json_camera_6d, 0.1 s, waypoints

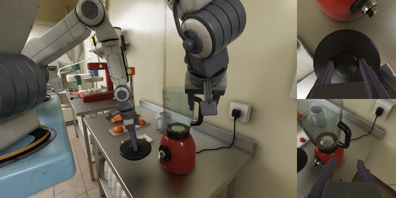R 156 25 390, 27 52 81, 93 7 -36, 44. L -59 205 609, 19 95 26, 9 25 -96, 51. Camera 1357, -2 -97 -25
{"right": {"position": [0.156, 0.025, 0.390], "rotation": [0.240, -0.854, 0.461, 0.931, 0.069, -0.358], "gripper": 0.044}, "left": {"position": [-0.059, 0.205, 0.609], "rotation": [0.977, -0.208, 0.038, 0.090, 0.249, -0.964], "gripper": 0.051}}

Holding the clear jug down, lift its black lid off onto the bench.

{"right": {"position": [0.156, 0.025, 0.390], "rotation": [0.233, -0.851, 0.470, 0.932, 0.056, -0.359], "gripper": 0.044}, "left": {"position": [-0.061, 0.256, 0.621], "rotation": [0.978, -0.207, 0.019, 0.072, 0.251, -0.965], "gripper": 0.041}}
